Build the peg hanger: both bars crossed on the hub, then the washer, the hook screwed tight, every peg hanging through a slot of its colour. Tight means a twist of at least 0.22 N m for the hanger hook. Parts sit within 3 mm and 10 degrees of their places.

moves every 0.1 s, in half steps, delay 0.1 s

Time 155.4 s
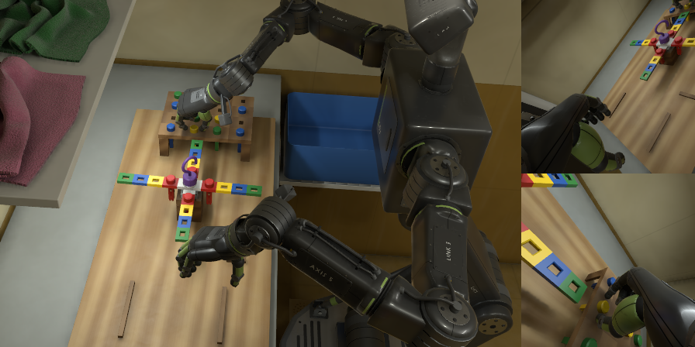C543 R473765580501595531400500502015t515526624i516568625m506543574r490540566l478539560e538707630 L495734437500600500589500455066t515494624i521413625m504413625r487413621l473413610e581701390

Rt500504500i500495500
Rt500505500i500495500
R501496503t500505500i500495500
R501482503t500503499i500497499
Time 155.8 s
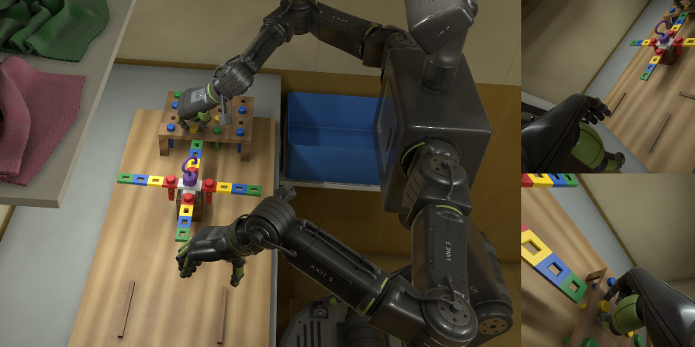C543 R473765580501595531400500502010t515529625i516564626m506543574r490540566l478539560e538707630 L495734437500600500589500455066t515494624i521413625m504413625r487413621l473413610e581701390

R501462503t501507498i501492498m500500498r500500498l501501498
R503434502i501493497m500500497r500500497
R503414502t500505498i500495498l501500497
R500402496m500500497r500500497l500500497
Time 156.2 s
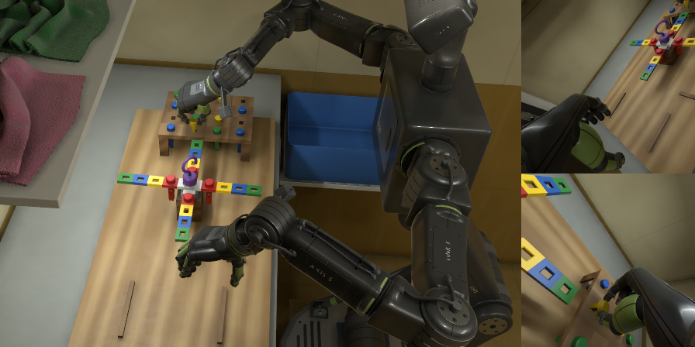C543 R473757581500595531400500502008t515530625i516562626m506544573r490540564l479539558e538704631 L495734437500600500589500455066t515494624i521413625m504413625r487413621l473413610e581702390

R498402483m500500497r500500497e488452481
R493418452m500500497l500500498
R489442422500502500500m500500497r500501498l500501498
R487474402
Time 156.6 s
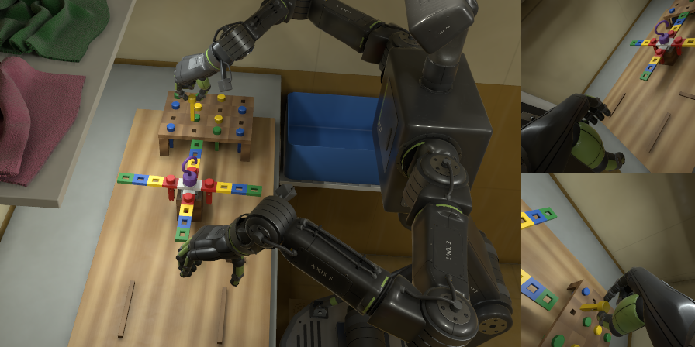C543 R472736573500595531400500502009t515529624i515562625m506544569r490540561l478539555e532693623 L495734437500600500589500455066t515494624i521413625m504413625r487413621l473413610e581701390

R486496393e450490411
R487506391m500500498r500501499e453494401
R487506391499502502500e459500398
R486506393e467500396
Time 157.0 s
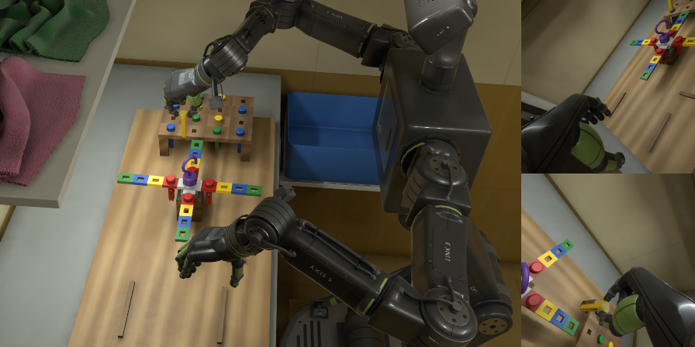C543 R468735549501595531400501503009t515530624i515562625m506544567r490541559l478540554e522692602 L495734436500600500589500455066t515494624i521413625m504413625r487413621l473413610e581701390

R486504393
R486500393
R488500392t501506499i501495499
R499504398501502503500t501508498i501493498m500500499r500501499l501501499
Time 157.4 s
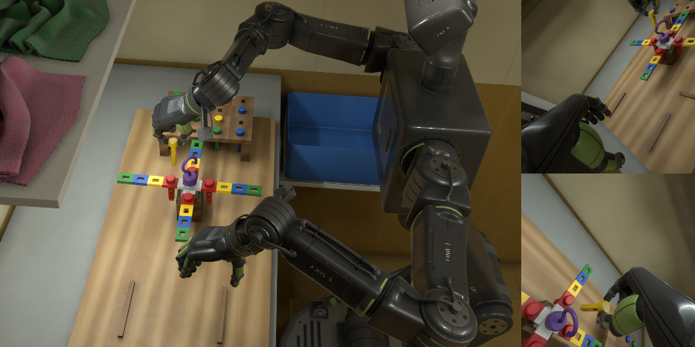C543 R465736525502595531400501503009t515530624i515562625m506544566r490541559l478540554e519693578 L495734437500600500589500455066t515494624i521413625m504413625r487413621l473413610e581702390

R512510407t501509498i501492498m500501498r500501498l500501498
R531518430t500507498i501493498e507508435
R547524453t500505499i501495499l500500499e505508464
R545520470497500501500m500500501e503508479
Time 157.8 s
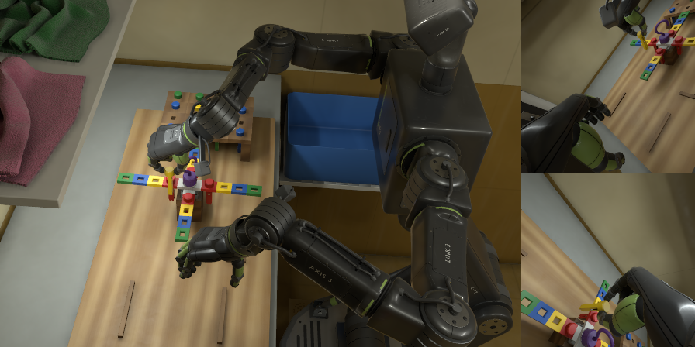C543 R469740507501595532400500504008t515530624i515562625m506545564r490542557l478541552e520694563 L495734436500600500589500455066t515494624i521413625m504413625r487413621l473413610e581701390

R534514480r500500501l501500501
R520506489
hold
hold
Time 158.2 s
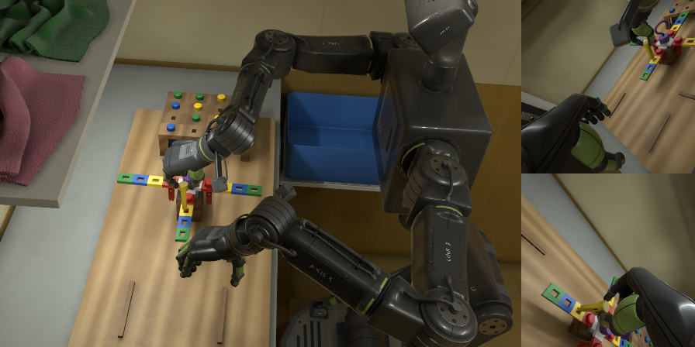C543 R475743502501595531400500504009t515530624i516563625m506545565r490542558l479541553e520696561 L495734437500600500589500455066t515494624i521413625m504413625r487413621l473413610e581701390

hold
R502498504
hold
R502500504
R503504506
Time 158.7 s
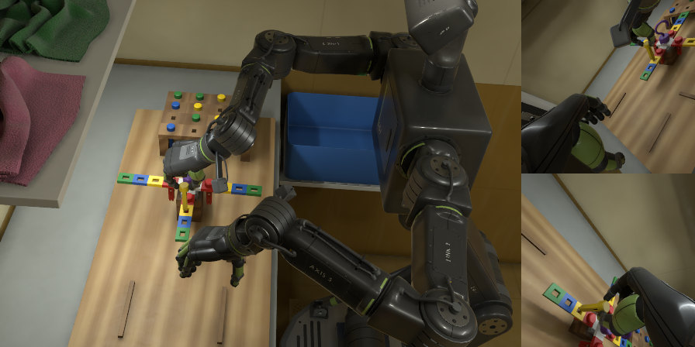C543 R475743502501595531400500505009t515530624i516563625m506545565r490542558l479541553e520696561 L495734437500600500589500455066t515494624i521413625m504413625r487413621l473413610e581701390

R507506508
R507506508
R504508509
R500508507
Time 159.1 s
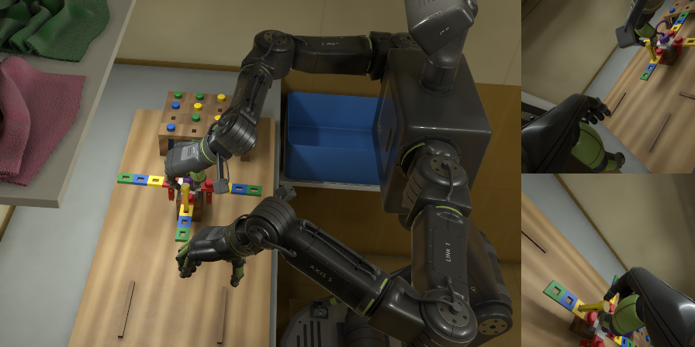C543 R475745504501595531400500505009t515530624i516563625m506545565r490542558l479541553e520697563 L495734437500600500589500455066t515494624i521413625m504413625r487413621l473413610e581701390

R499506506
R500506504
R502506504
R503506502
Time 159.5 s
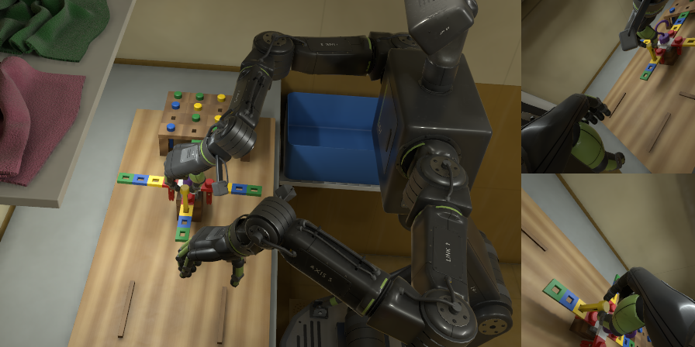C543 R475747504501595531400500505009t515530624i516563625m506545565r490542558l479541553e519698563 L495734437500600500589500455066t515494624i521413625m504413625r487413621l473413610e581701390

R503504502
hold
hold
R502500501
R502512501
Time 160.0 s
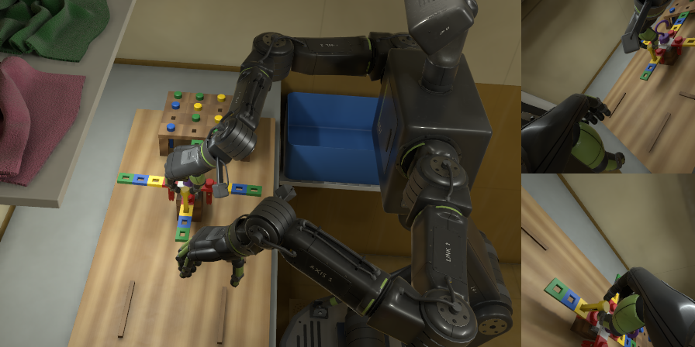C543 R475748504501595531400500505009t515530624i516563625m506545565r490542558l479541553e519699563 L495734437500600500589500455066t515494624i521413625m504413625r487413621l473413610e581701390

R503526502
R503542502
R503550502
R504542500
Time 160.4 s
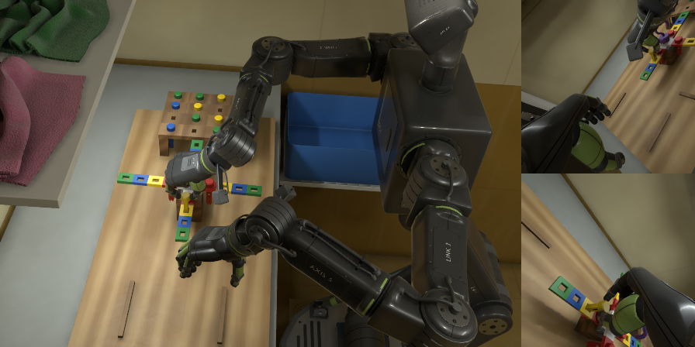C543 R475753504501595531400500505009t515530624i516563625m506545565r490542558l479541553e519702563 L495734437500600500589500455066t515494624i521413625m504413625r487413621l473413610e581701390

R504528500
R503512502t501505499m500499501l500499500
hold
hold
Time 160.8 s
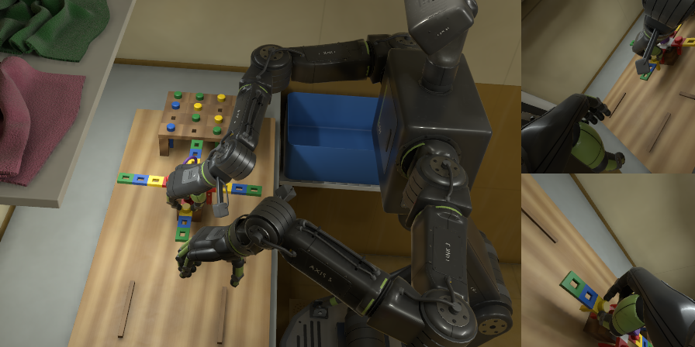C543 R475761504501595531400500505008t515530624i516563625m506544566r490542558l479541553e519706563 L495734437500600500589500455066t515494624i521413625m504413625r487413621l473413610e581701390

Rt501502499i500497499
R501496503t499500500i500499500m500501499l500501500
R501494503t500498500i500502500
R502490501t500496500i500505500
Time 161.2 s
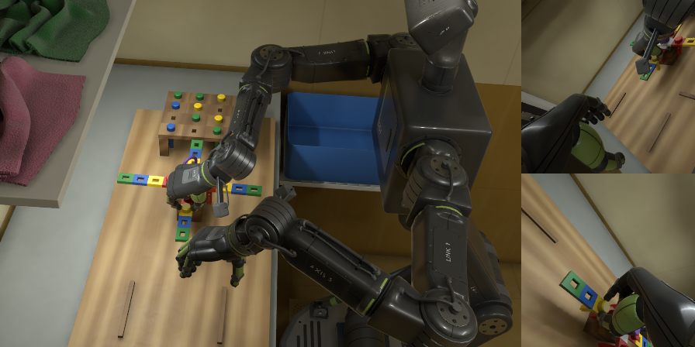C543 R475760504501595531400500505010t515529624i516563625m506544565r490542558l478541553e519706563 L495734437500600500589500455066t515494624i521413625m504413625r487413621l473413610e581701390

R502478504t500492500i500509500m500500502r500500502l500500501
R500462507r500498503l501499503
R498436515t500496500m500499507r500498504l500499503
R497416521m500499507r500500502l500500503
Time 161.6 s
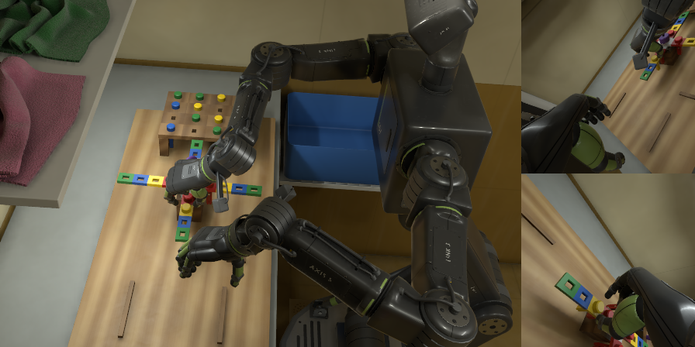C543 R475756505501595531400500505020t515523624i516571626m506544567r490542560l478541554e519704563 L495734437500600500589500455066t515494624i521413625m504413625r487413621l473413610e581701390

R501408535r500500502l500500502
R505414551i499500500m500500503r500500502e501442547
R511440578496500500500l500500501e502446577
R516470597489500498500r500500502l500500501e505470607
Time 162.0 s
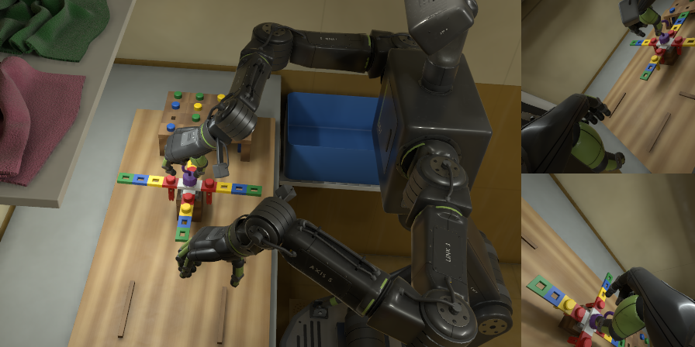C543 R475738512501595530400500504021t515521624i515573626m506543573r490541563l478540557e519693571 L495734437500600500589500455066t515494624i521413625m504413625r487413621l473413610e581701390

R521502609487500499500r500500502
R523522608487498499500
R524534606489498498500l501499502
R525538604489500498500
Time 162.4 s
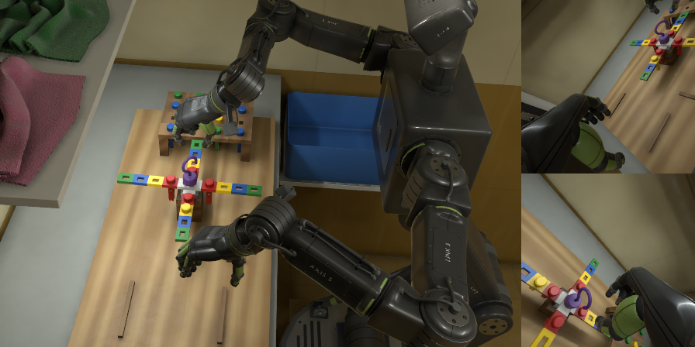C543 R479738536501598521400500503022t515521624i515573626m506543574r490541566l478540558e523694603 L495734437500600500589500455066t515494624i521413625m504413625r487413621l473413610e581702390

R523538605488500500500l500499501
R523538605488498500500l500499500
R522538607489498498500
R519540608489500498500
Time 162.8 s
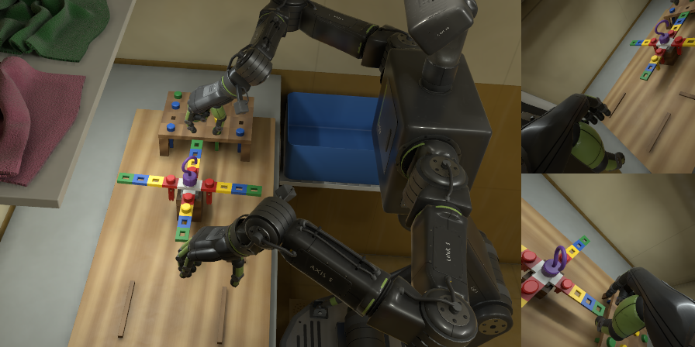C543 R483747559500599512400500503022t515521624i515573626m506543574r490541566l478539560e536702628 L495734437500600500589500455066t515494624i521413625m504413625r487413621l473413610e581702390

R517540607491500499500
R518538605491498499500
R518538601488498500500
R515538590490500501500
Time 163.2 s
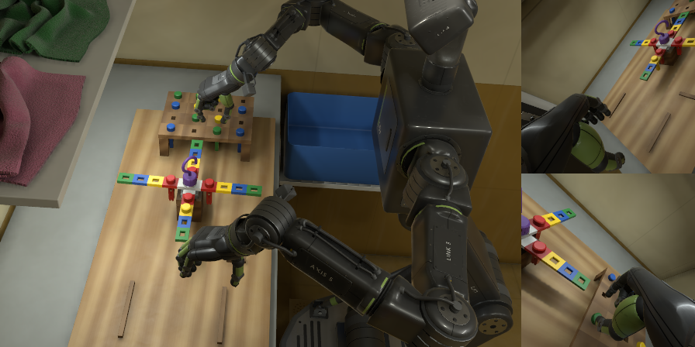C543 R486755579500600506400500502022t515521624i515573626m506543574r490541566l479539560e550706642 L495734437500600500589500455066t515494624i521413625m504413625r487413621l473413610e581702390

R511536562493500500500
R503530534
R501518514
hold
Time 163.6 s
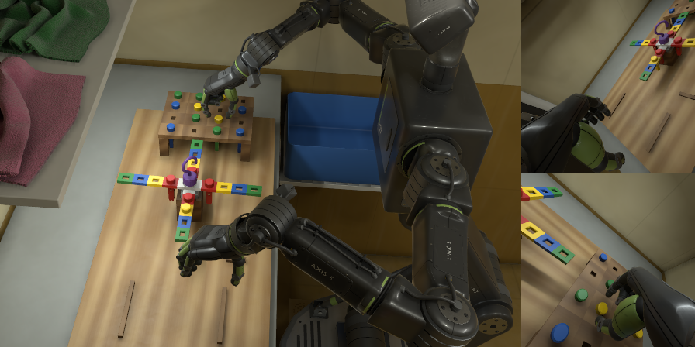C543 R488763593500600500400500502022t515521624i515573626m506543574r490541566l479539560e564709650 L495734437500600500589500455066t515494624i521413625m504413625r487413621l473413610e581702390

hold
hold
hold
hold
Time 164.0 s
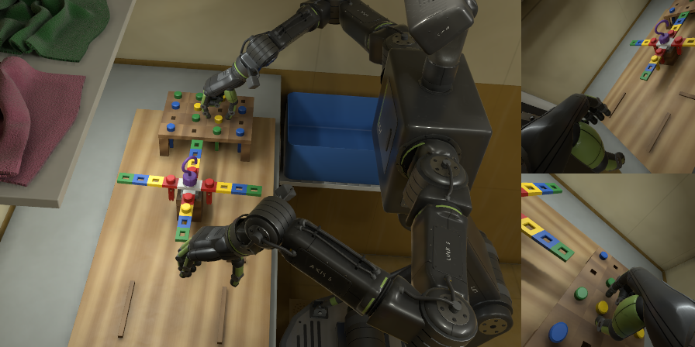C543 R488764593500600500400500502022t515521624i515573626m506543574r490541566l479539560e564709650 L495734437500600500589500455066t515494624i521413625m504413625r487413621l473413610e581702390

R500498500
hold
hold
hold
R503502499t500504500i500494500
